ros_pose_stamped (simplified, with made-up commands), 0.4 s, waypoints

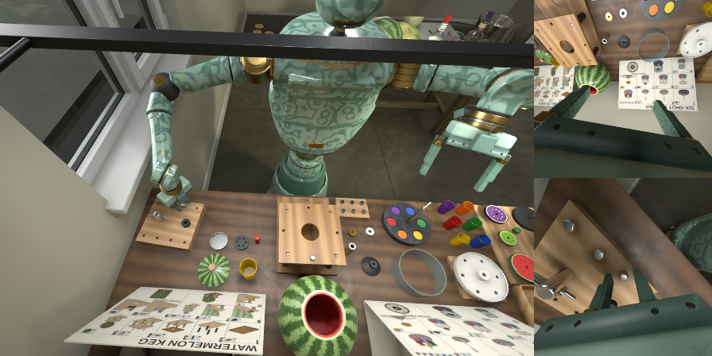R 390 -515 51, 0 0 -100, -81 59 0, 36. L 472 249 421, 47 -16 -87, 34 94 1, 110. Base. Camera 810 -176 877, -56 -2 -83, -5 100 1
right_pose: {position: {x: 0.3902, y: -0.5145, z: 0.0509}, orientation: {x: 0.453, y: -0.892, z: -0.002, w: 0.001}}
right_gripper: {position: 0.0355}
left_pose: {position: {x: 0.4724, y: 0.2486, z: 0.4213}, orientation: {x: 0.169, y: 0.951, z: -0.041, w: 0.256}}
left_gripper: {position: 0.1100}
base: {forward: 0.0000, left: 0.0000, turn_left: 0.000}

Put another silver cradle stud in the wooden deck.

right_pose: {position: {x: 0.3893, y: -0.5153, z: 0.0494}, orientation: {x: 0.453, y: -0.892, z: 0.002, w: -0.002}}
right_gripper: {position: 0.0095}
left_pose: {position: {x: 0.4725, y: 0.2487, z: 0.4212}, orientation: {x: 0.169, y: 0.951, z: -0.041, w: 0.256}}
base: {forward: 0.0000, left: 0.0002, turn_left: 0.000}
